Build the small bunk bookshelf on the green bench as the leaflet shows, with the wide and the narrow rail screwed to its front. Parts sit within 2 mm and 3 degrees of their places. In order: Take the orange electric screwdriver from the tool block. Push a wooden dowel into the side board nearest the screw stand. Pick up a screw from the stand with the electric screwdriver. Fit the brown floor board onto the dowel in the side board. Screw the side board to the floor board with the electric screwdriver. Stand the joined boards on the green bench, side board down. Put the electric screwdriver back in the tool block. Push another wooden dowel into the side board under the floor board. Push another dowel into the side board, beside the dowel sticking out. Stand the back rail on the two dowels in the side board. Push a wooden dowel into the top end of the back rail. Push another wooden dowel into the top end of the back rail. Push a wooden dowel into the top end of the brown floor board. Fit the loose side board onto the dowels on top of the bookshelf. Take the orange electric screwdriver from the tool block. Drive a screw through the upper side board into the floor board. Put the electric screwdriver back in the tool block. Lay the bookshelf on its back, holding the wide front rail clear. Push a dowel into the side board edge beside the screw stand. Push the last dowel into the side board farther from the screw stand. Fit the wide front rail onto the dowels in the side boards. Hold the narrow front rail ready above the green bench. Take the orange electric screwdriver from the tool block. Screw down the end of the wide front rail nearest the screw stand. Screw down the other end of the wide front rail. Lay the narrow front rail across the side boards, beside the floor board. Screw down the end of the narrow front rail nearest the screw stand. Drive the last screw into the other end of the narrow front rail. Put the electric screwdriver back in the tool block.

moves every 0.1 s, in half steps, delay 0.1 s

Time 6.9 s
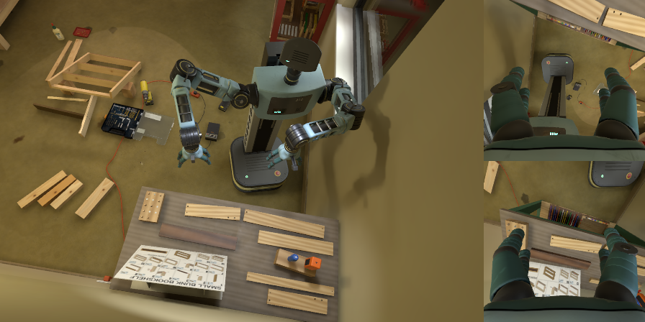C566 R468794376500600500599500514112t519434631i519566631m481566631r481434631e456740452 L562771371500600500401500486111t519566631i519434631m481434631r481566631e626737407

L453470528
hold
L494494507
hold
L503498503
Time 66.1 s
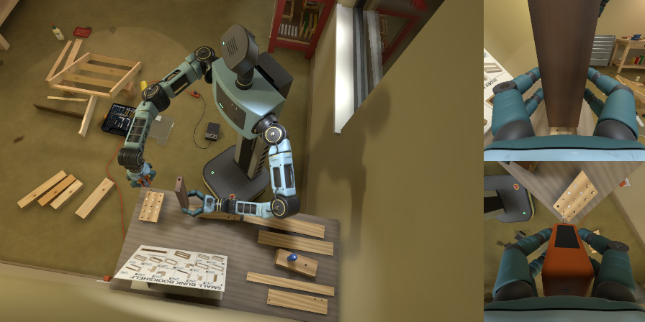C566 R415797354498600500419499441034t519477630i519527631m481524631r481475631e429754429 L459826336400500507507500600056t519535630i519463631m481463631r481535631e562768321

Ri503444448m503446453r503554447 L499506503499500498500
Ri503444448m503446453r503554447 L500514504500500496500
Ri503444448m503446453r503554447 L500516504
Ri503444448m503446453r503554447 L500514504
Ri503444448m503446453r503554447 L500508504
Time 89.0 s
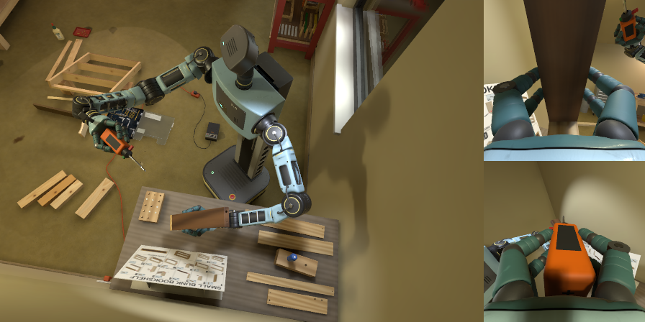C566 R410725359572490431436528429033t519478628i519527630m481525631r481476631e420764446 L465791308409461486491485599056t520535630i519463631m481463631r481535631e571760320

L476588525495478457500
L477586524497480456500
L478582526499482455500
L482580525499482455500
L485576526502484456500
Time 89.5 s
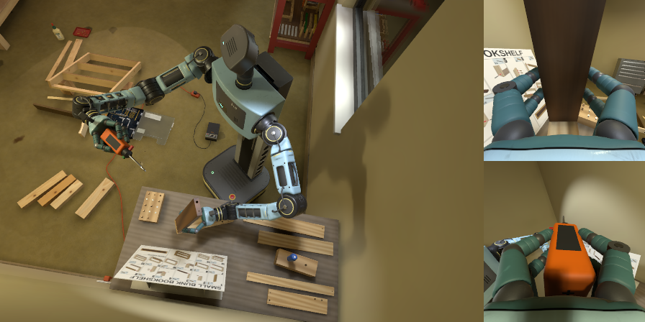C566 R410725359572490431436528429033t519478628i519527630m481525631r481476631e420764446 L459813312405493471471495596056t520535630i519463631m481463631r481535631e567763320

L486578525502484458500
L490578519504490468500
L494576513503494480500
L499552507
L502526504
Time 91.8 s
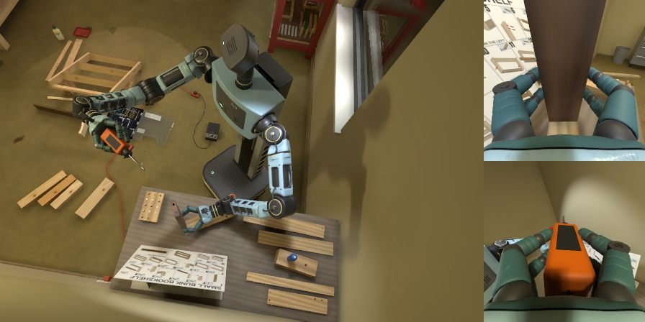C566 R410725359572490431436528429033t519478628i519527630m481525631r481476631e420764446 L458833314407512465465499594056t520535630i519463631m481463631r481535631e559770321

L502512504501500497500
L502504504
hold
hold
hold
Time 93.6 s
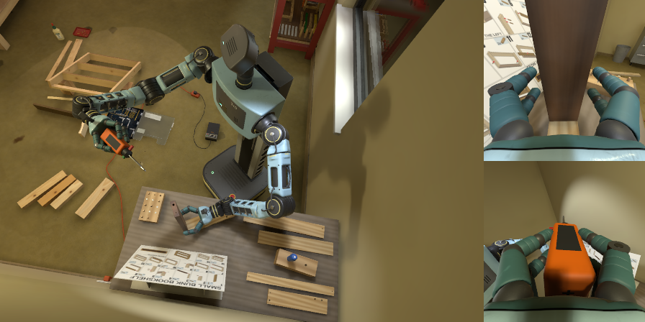C566 R410725359572490431436528429033t519478628i519527630m481525631r481476631e420764446 L457835314407513465465499594084t519550631i519450631m481450631r481549631e558771321

L501498502
L509498505
L526496511
L549496519
L567492527
L577490529
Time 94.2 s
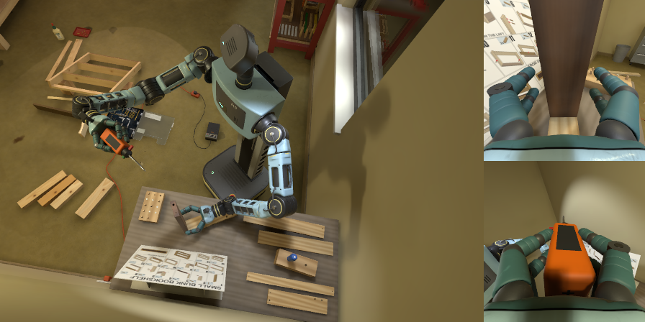C566 R410725359572490431436528429033t519478628i519527630m481525631r481476631e420764446 L462834316407513465465499594084t519550631i519450631m481450631r481550631e563769321

L572488529
L557490524
L535494516
hold
hold
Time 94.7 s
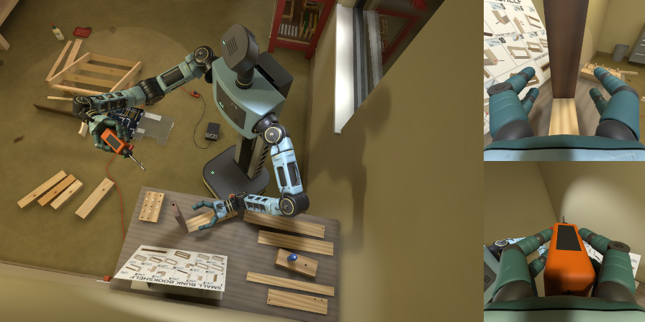C566 R411725359572490431436528429033t519478628i519527630m481525631r481476631e420764446 L475833321407513465465499594084t519550631i519450631m481450631r481550631e571767322

hold
hold
R486486525 L491494525
R468474548 L480490551
R447460571 L466486581e462522498
R434454587 L458482599
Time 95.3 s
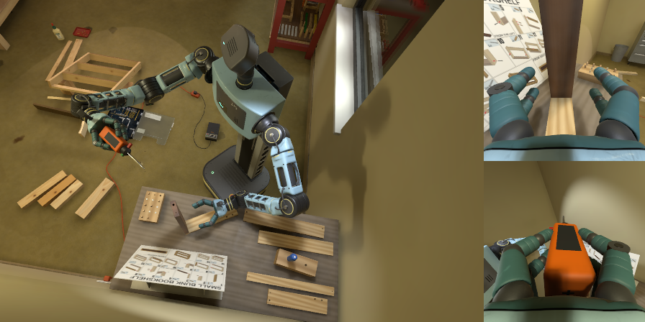C566 R407722363572490431436528429033t519478628i519527630m481525631r481476631e418762448 L473832325407513465465499594084t519550631i519450631m481450631r481550631e569769322

R430448593 L453480608
R430448593 L453480612
R439452583 L453480612
R449460570 L454480611
R469472547 L456480609e425548524
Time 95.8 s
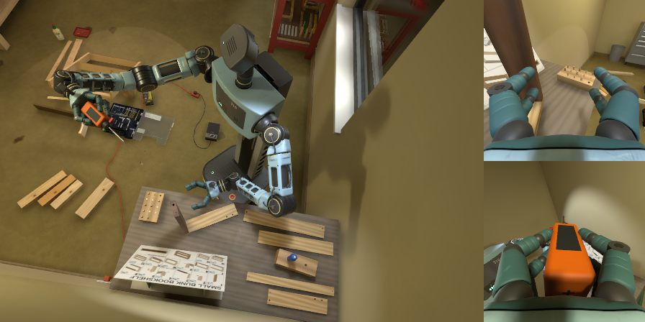C566 R392713382572490431436528429033t519478628i519527630m481525631r481476631e413749454 L463828348407513465464499593084t519550631i519450631m481450631r481550631e557778324

L457480606
L461482596
L468486580
L480490551
hold
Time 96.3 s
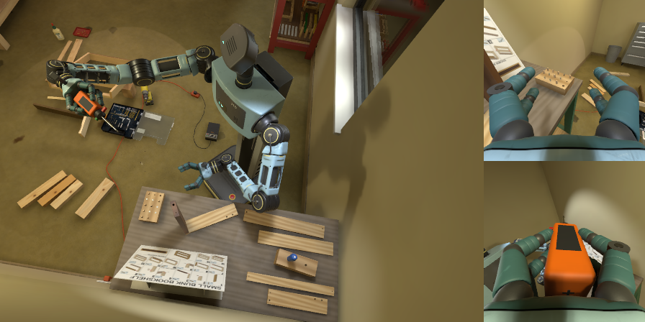C566 R389710386572490431436528429033t519478628i519527630m481525631r481476631e413746455 L454825369407513465464499593084t519550631i519450631m481450631r481550631e543787331

hold
hold
hold
hold
hold
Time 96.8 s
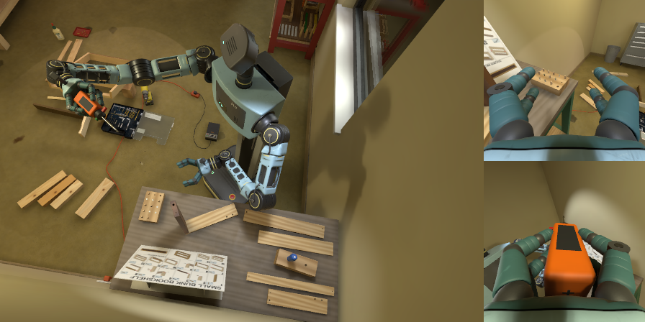C566 R389710386572490431436528429033t519478628i519527630m481525631r481476631e413746455 L453824370407513465465499594084t519550631i519450631m481450631r481550631e543787331

hold
R506498500 L504500498
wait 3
L503500501
hold
hold
B500500501
B500500505
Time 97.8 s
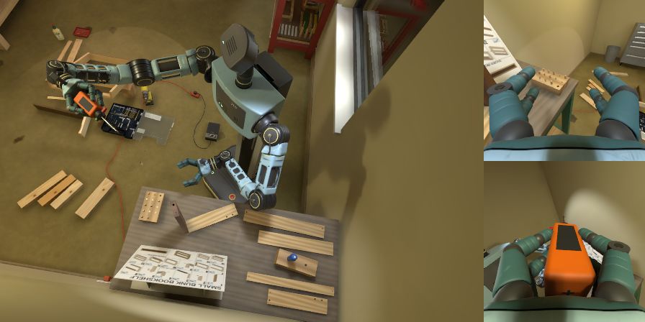C566 R389710385572490431436528429033t519478628i519527630m481525631r481476631e413746455 L453825370407513465465499594084t519550631i519450631m481450631r481550631e543787331

B501501512
B501501518
B501501524
B501502530
B502502537
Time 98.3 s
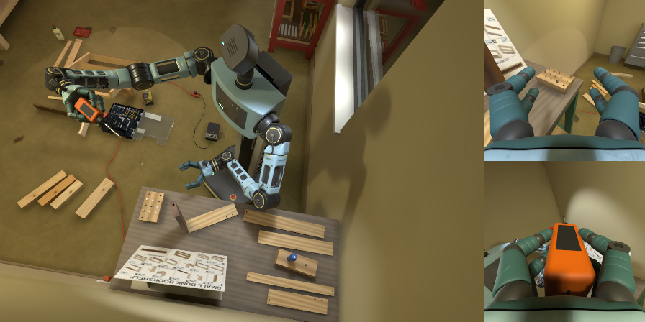C566 R392710376576490436440528425033t519478628i519527630m481525631r481476631e412746446 L458825365409513459459499591084t519550631i519450631m481450631r481550631e551787332

B502502542
R506498500 B502502547
B503503552
B503503557
B503504562
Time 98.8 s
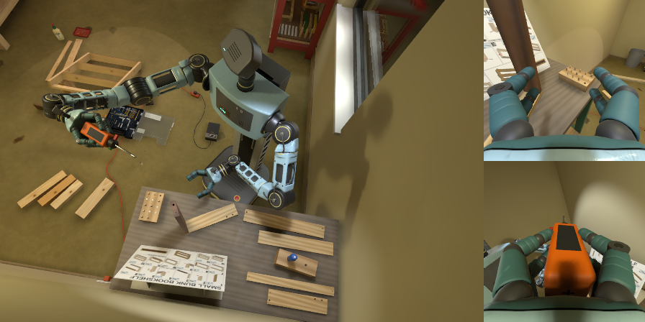C566 R405710352586490449454528416033t519478628i519527630m481525631r481476631e413746423 L472825352418513445444499583084t519550631i519450631m481450631r481550631e571787336

B503504566
B503504570
B503504574
B504504577
B504504579
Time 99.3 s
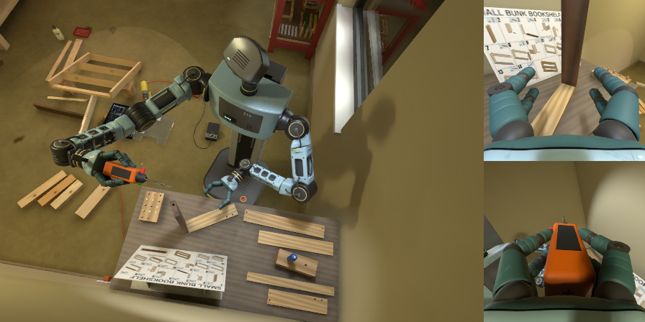C566 R433710321596490473477528407033t519478628i519527630m481525631r481476631e423746390 L497825338435513425425499566084t519550631i519450631m481450631r481550631e597787348

B504505582
B504505584
B504505585
B504505586
B504505587
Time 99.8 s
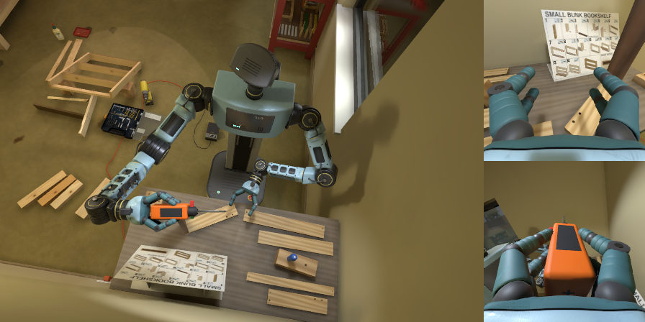C566 R474710294599490504506528404033t519478628i519527630m481525631r481476631e444746357 L530825330460513409408499540084t519550631i519450631m481450631r481550631e623787370

B504505587
B504505587
B504505586
B504505585
B503505583
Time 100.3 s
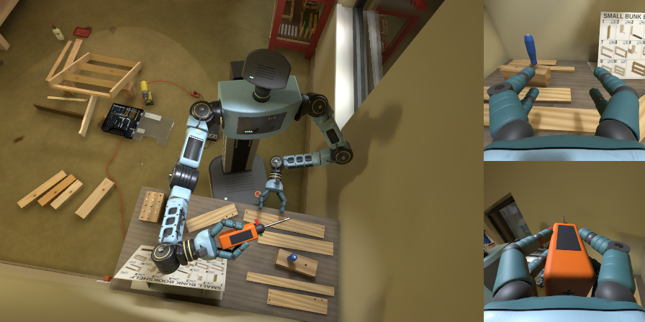C566 R524710281593490535536528411033t519478628i519527630m481525631r481476631e475746331 L566825333491513401400499509084t519550631i519450631m481450631r481550631e641787400

B503504581
B503504578
B504504576
B504504572
B503504568
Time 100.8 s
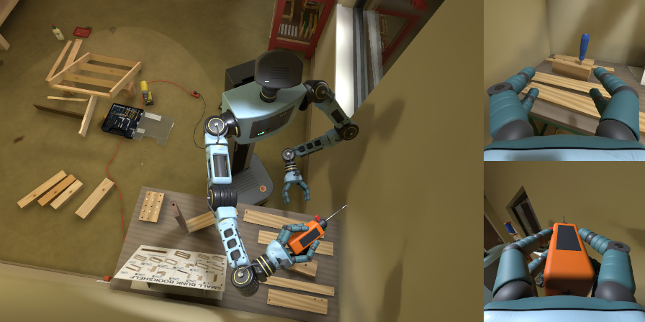C566 R571710284579490561561528426033t519478628i519527630m481525631r481476631e509746317 L596825345521513403402499479084t519550631i519450631m481450631r481550631e648787431

B503504564
B503503560
B503503555
B502503550
B502502545
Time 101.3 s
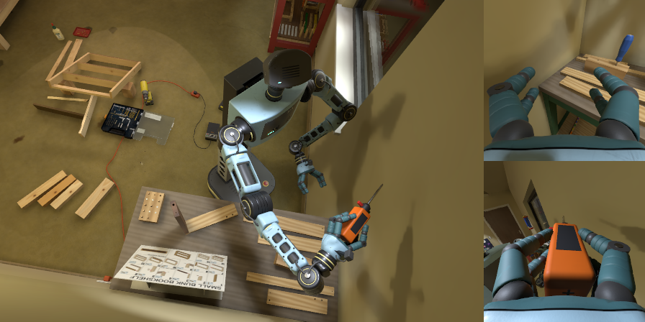C566 R606710295563490577576528441033t519478628i519527630m481525631r481476631e537746314 L616825360542513410409499458084t519550631i519450631m481450631r481550631e648787455

B502502539
B502502533
B501502527
B501501522
B501501516
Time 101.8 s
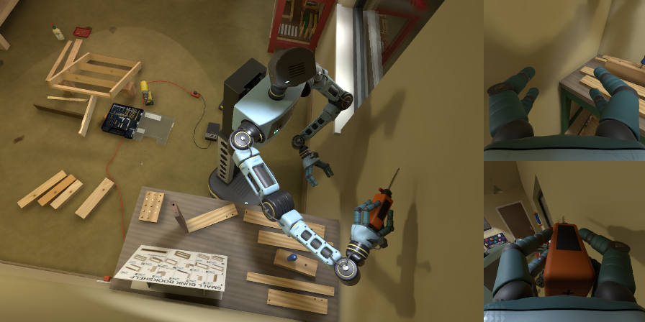C566 R625710306552490585583528452033t519478628i519527630m481525631r481476631e552746314 L626825372553513416416499446084t519550631i519450631m481450631r481550631e645787468

B500500509
hold
hold
hold
hold
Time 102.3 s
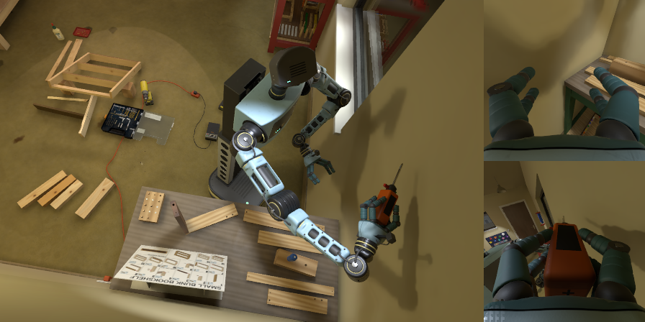C566 R626710307551490585584528453033t519478628i519527630m481525631r481476631e553746315 L627825373555513417417499445084t519550631i519450631m481450631r481550631e645787469

hold
hold
hold
hold
R497516499494504507500
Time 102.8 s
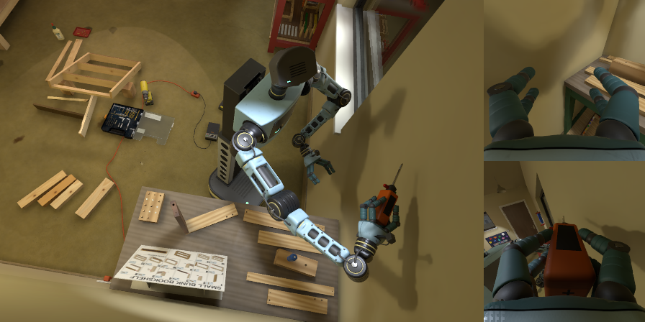C566 R627710307551490585584528453033t519478628i519527630m481525631r481476631e553746315 L627825373555513417417499445084t519550631i519450631m481450631r481550631e645787469

R498534494487508516500
R499554487481512527500
R497564482477514533500
R494570481476516538500
R494572479476516538500
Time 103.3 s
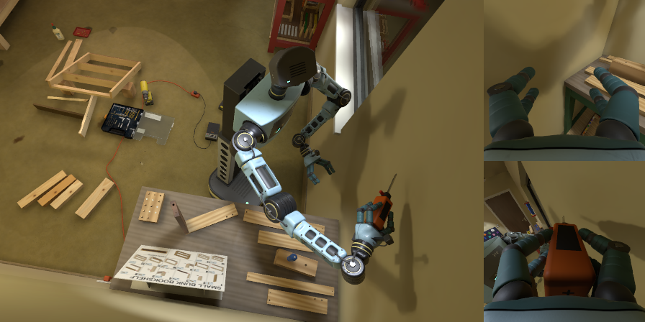C566 R627724303559514580572538441033t519478628i519527630m481525631r481476631e550747313 L627825373555513417417499445084t519550631i519450631m481450631r481550631e645787469

R491574478479518539500
R490574476479518539500
R486574476479518539500
R486572476479518539500
R483570474480518541500
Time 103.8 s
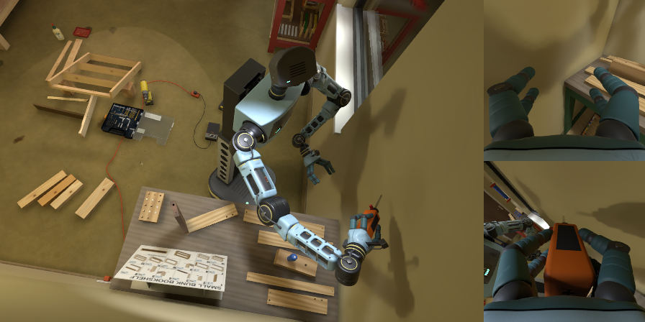C566 R625741296560543567550545426033t519478628i519527630m481525631r481476631e544750310 L627825373555513417417499445084t519550631i519450631m481450631r481550631e645787469

R481572473480520541500
R479570474482520540500
R478572472482520540500
R476572473482518540500
R475572471479518539500
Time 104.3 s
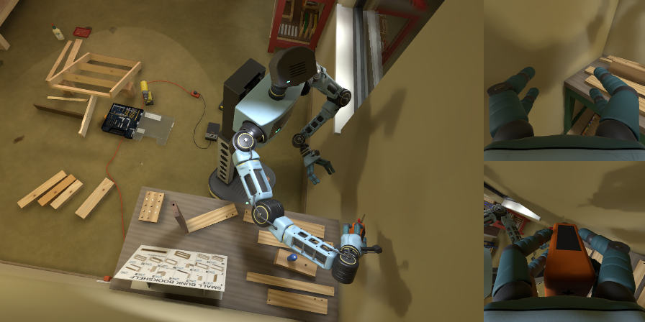C566 R621756290553566553527546416033t519478628i519527630m481525631r481476631e540751309 L627825373555513417417499445084t519550631i519450631m481450631r481550631e645787469

R473572472479518539500
R471572471479518539500
R469574472477518539500
R468574470476518538500
R466576470476518538500
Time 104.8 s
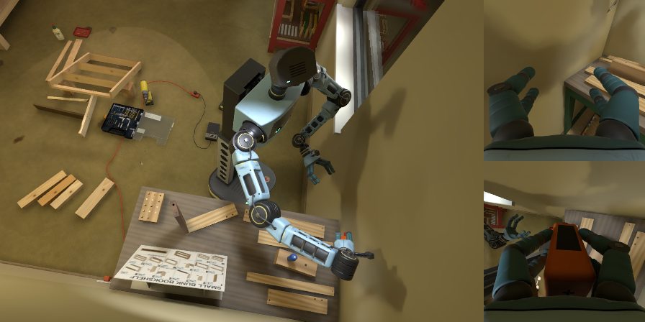C566 R615774283536586535503536407033t519478628i519527630m481525631r481476631e538752308 L627825373555513417417499445084t519550631i519450631m481450631r481550631e645787469

R464576469475516538500
R462578470474516537500
R462578470471514535500
R460580471469512534500
R460580471469512534500
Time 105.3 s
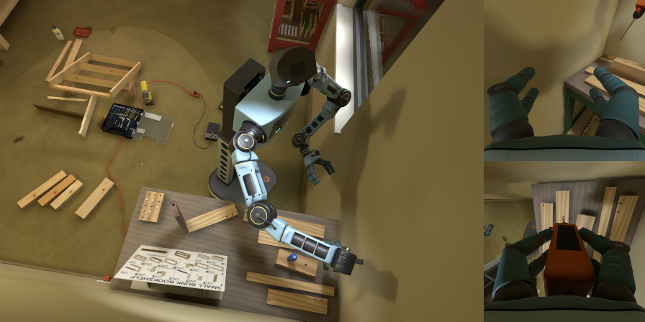C566 R606794274511599511483513402033t519478628i519527630m481525631r481476631e536755308 L627825373555513417417499445084t519550631i519450631m481450631r481550631e645787469

R464574476473510528500
R471564482479506522500
R481542490486504512500
hold
hold
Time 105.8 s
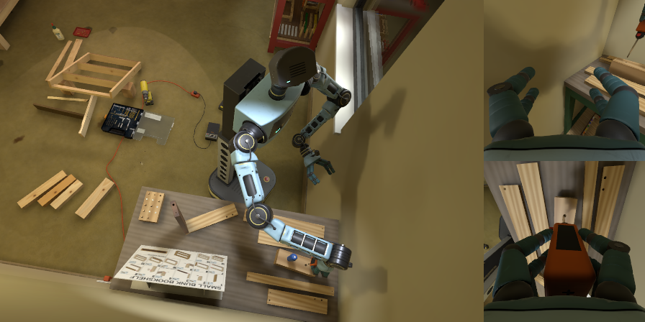C566 R601805270499600498478498402033t519478628i519527630m481525631r481476631e534758308 L627825373555513417417499445084t519550631i519450631m481450631r481550631e645787469

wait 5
R499494503
hold
hold
R500496504
hold
hold
R502512506500500504500
R505526507499500509500
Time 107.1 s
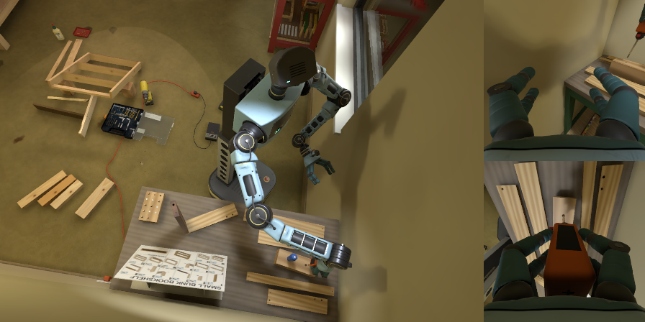C566 R601805270499600498478498402033t519478628i519527630m481525631r481476631e535758308 L627825373555513417417499445084t519550631i519450631m481450631r481550631e645787469

R505540507
R502542504
R499544503
R497542503
R495550504
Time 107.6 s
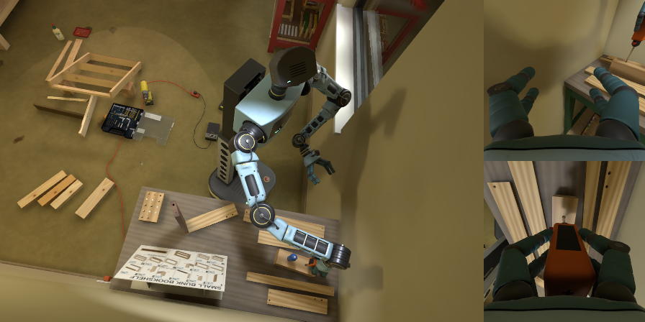C566 R602812270495600498478497402033t519478628i519527630m481525631r481476631e538760309 L627824373555512417417499445084t519550631i519450631m481450631r481550631e645787469

R498564501
R498580496
R500556496
R495526504
hold
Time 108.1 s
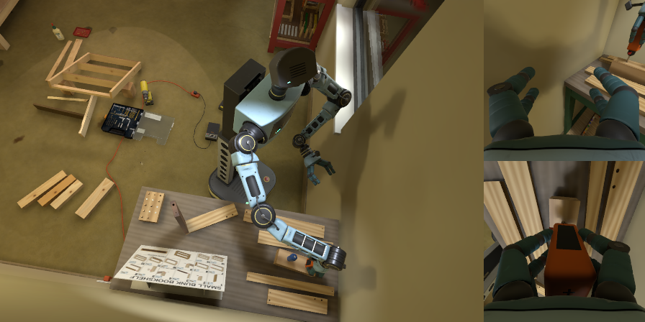C566 R602825270494600499479498402033t519478628i519527631m481525630r481476631e538765311 L627825372555513417417499445084t519550631i519450631m481450631r481550631e645787469

hold
R499498503
hold
hold
hold
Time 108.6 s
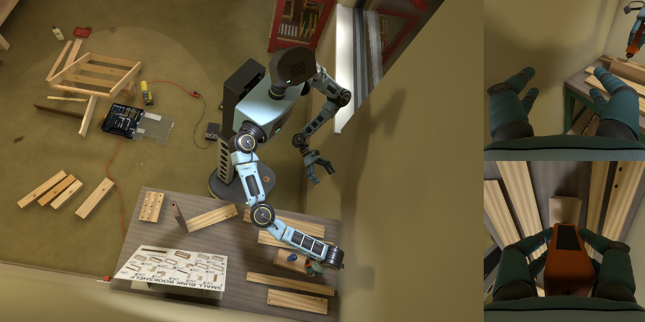C566 R601825270495600498479497402033t519478628i519527631m481525630r481476631e538765311 L627825373555513417417499445084t519550631i519450631m481450631r481550631e645787469

R500496504t500531484i500451469m500453469r500547469
Rt500511497i500480495m500481494r500519494
Rt500499500i500501500m500501500r500499500
Rt499497500i500503500m500503500r500497500
Rt499496500i500504500m500504500r500496500
